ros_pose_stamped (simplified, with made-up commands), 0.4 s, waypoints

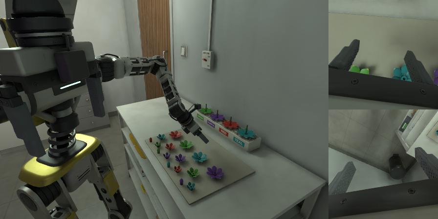R 348 -203 450, 0 0 -100, 0 100 0, 110. L 447 388 89, 49 37 -79, 61 -79 1, 83. Base. Camera 583 -373 583, -37 83 -41, 92 38 -5
right_pose: {position: {x: 0.3484, y: -0.2032, z: 0.4504}, orientation: {x: 0.000, y: 1.000, z: 0.000, w: 0.000}}
right_gripper: {position: 0.1100}
left_pose: {position: {x: 0.4471, y: 0.3878, z: 0.0886}, orientation: {x: -0.895, y: -0.307, z: -0.307, w: 0.102}}
left_gripper: {position: 0.0834}
base: {forward: 0.0000, left: 0.0000, turn_left: 0.000}

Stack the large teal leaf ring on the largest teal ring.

right_pose: {position: {x: 0.3485, y: -0.2033, z: 0.4504}, orientation: {x: 0.000, y: 1.000, z: 0.000, w: 0.000}}
left_pose: {position: {x: 0.4572, y: 0.3003, z: 0.0606}, orientation: {x: -0.912, y: -0.239, z: -0.323, w: 0.084}}
base: {forward: 0.0001, left: -0.0001, turn_left: 0.000}
